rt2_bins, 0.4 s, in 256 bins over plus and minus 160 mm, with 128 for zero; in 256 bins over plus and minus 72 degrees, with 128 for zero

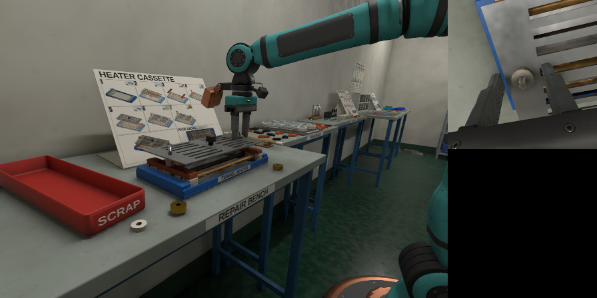R 490 341 84, 0 0 -100, -46 89 0, 44. Camera -136 673 217, 89 -39 -25, -40 -92 3

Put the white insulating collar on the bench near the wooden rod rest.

0 128 128 128 128 128 128 254
